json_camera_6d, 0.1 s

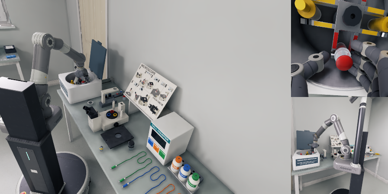R -607 -127 1685, -13 74 66, 71 -39 58, 45, tips 0 -34 176, 30 32 178, 0 35 179, -30 32 178. Base. Camera 1844, 12 -82 -56
{"arm": {"position": [-0.607, -0.127, 1.685], "rotation": [-0.689, -0.550, 0.472, 0.713, -0.395, 0.580], "gripper": 0.045, "thumb": [0.000, -0.034, 0.176], "index": [0.030, 0.032, 0.178], "middle": [0.000, 0.035, 0.179], "ring": [-0.030, 0.032, 0.178]}, "base": [0.000, 0.000, 0.000]}

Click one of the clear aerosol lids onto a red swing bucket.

{"arm": {"position": [-0.604, -0.142, 1.674], "rotation": [-0.689, -0.550, 0.472, 0.712, -0.395, 0.580], "gripper": 0.043, "thumb": [0.000, -0.034, 0.176], "index": [0.030, 0.032, 0.178], "middle": [0.000, 0.032, 0.178], "ring": [-0.030, 0.032, 0.178]}, "base": [0.000, 0.000, 0.000]}
